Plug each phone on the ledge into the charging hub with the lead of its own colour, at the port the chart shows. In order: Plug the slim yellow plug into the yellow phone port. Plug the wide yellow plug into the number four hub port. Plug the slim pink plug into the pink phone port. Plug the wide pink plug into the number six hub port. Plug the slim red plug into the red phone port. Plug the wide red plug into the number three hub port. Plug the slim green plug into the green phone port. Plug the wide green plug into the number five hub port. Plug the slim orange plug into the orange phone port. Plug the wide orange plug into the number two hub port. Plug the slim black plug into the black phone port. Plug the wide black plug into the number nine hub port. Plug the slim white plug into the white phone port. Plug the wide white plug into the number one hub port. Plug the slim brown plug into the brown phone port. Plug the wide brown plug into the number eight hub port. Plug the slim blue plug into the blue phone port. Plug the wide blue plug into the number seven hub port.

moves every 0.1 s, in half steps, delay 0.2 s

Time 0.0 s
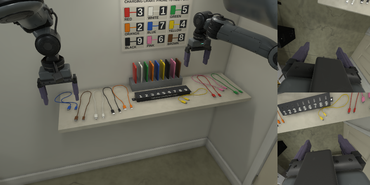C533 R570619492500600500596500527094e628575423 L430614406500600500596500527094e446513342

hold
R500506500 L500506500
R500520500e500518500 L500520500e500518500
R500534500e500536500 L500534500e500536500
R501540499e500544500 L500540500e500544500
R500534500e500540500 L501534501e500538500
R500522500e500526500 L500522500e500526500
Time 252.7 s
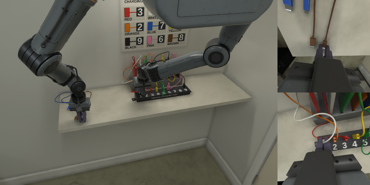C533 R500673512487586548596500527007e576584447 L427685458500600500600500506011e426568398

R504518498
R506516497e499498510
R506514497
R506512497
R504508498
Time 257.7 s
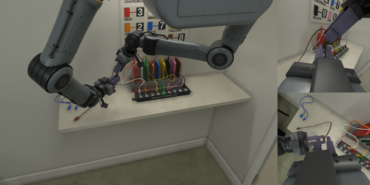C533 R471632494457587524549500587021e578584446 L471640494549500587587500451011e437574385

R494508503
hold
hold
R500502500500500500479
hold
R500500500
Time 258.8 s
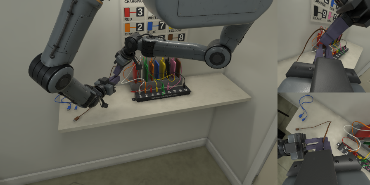C533 R470634494457587524549500587006e577584446 L471640494549500587587500451011e437574385

hold
hold
hold
hold
hold
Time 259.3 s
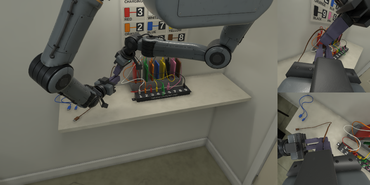C533 R470634494457587524549500587006e577584446 L471640494549500587587500451011e437574385

hold
hold
hold
hold
hold
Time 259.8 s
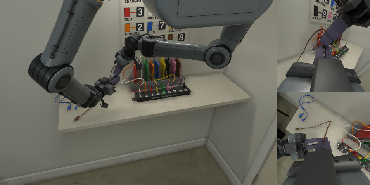C533 R470634494457587524549500587006e577584446 L471640494549500587587500451011e437574385

hold
L500500500500500500514
L500500500500500500511
hold
hold
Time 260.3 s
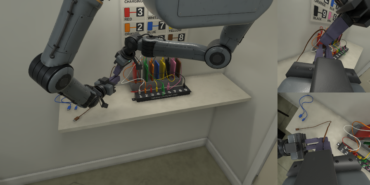C533 R470634494457587524549500587006e577584446 L471640494549500587587500451011e437574385

hold
hold
L497500497
L489500482
L479502467497500503500
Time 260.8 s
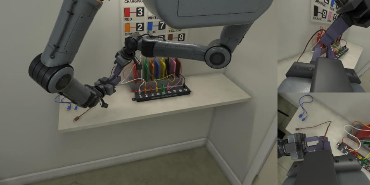C533 R470635494457587524549500587006e577584446 L471640494549500587587500451022e437574385

L467512456489502509500
L457520455478504515500
L456526468474504519500
L461528480472504521500
L467528486470504521500
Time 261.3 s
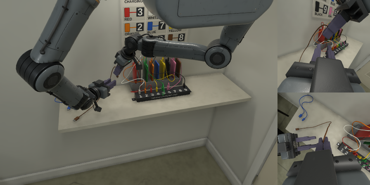C533 R470634494457587524549500587006e577584446 L463643485550514586586501449022e428566379

L467528486470504521500
L467528486471506522500
L467528486471506522500
L465528484470504521500
L464528483470504521500
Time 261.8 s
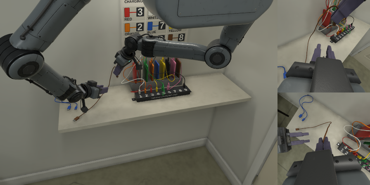C533 R470635494457587524549500587006e577584446 L453651481547546575583504445022e418557380

L463526484471504522500
L464526486471506522500
L464526483468506522500
L464526483468504522500
L464526483470504521500
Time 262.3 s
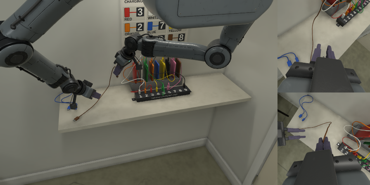C533 R470635494457587524549500587006e577584446 L443659476537574556580505440022e413552385

L463524482471504522503
L463524482471504522500
L464524480470506521500
L464522483470506521500
L461522483470504521500
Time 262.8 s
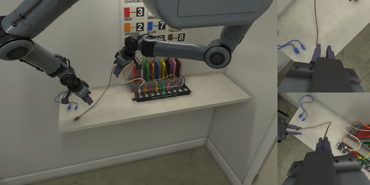C533 R470634494457587524549500587006e577584446 L433666471521593531577504436025e412553393

L464522483471504522500
L467520483472504521500
L474514487478502515500
L483508492485502510500
L491504495
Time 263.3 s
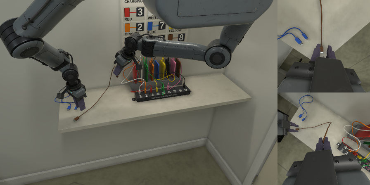C533 R470634494457587524549500587006e577584446 L423671466503600505573501432025e414557404

hold
L500500500
hold
hold
hold
L498504496500496500500
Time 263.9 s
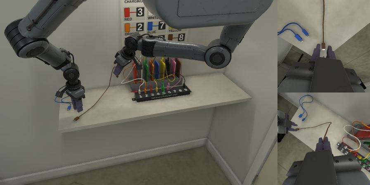C533 R470634494457587524549500587006e577584446 L421672465500600500573500431025e415557406

L495510490500492500500
L488516481500486500500
L482522475500480500500
L479530470500476500500
L483534471500476500500
L488532481500484500500
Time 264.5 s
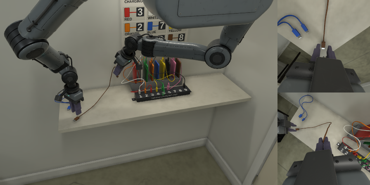C533 R470634494457587524549500587006e577584446 L418676461500600500581500441025e416559403

L493528493
L499522499
L500518500
hold
hold
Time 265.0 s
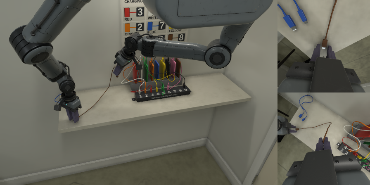C533 R470634494457587524549500587006e577584446 L416684457500600500586500449025e419562404

L500500500
L500500500500498500475
hold
hold
hold
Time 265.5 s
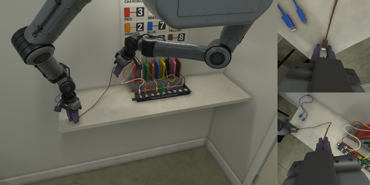C533 R470634494457587524549500587006e577584446 L416685457500600500587500450025e419562404

hold
hold
L500498500
L500482500
R501500501 L504462501
R517498508500504500500 L517442511508500497500e468464470
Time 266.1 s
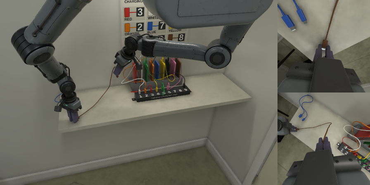C533 R470635494457587524549500587006e577584446 L416683457500600500587500450015e418561403

R540496515501508501500 L538432521517500491500
R567496524501512501500 L561446529525500485500
R588496532501514501500 L575466540530500482500
R598494539503516503500 L581476542532500480500
R599492540503518503500 L579476544532500480500
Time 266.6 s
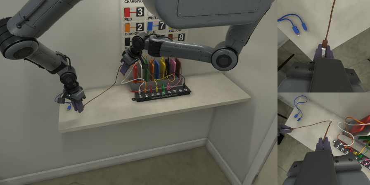C533 R483633500458586529556500583006e588587443 L428669464509598517587501450015e412553394

R600492539503518503500 L578476542535500480500
R600494539503518503500 L578476542535500480500
R600494539503518500500 L579476541533500482500
R600494539503518500500 L578474542533500482500
R600494539503518503500 L578472542533500482500
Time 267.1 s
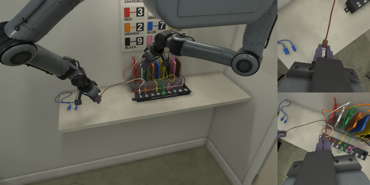C533 R511631510462584538569499572006e605587436 L450662476526585546587500450015e415556387

R600494539503518503500 L578472540535498480500
R602492540503518503500 L578472540535498480500
R602492540503518503500 L577472541533500482500
R599492540503518503500 L575472540533500482500
R598494542501520501500 L576472538533500482500
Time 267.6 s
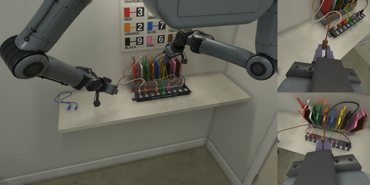C533 R539629521467582546580499560006e614585425 L472654487539561569587500450015e424564384

R590496553500522500500 L578472537532500480500e546538510
R575500572499524499500 L575470537532498480500e549538515
R544504590494524497500 L574468538533498482500
R516510597491524497500 L575470537532500483500
R498510593493522496500 L572470537532500483500
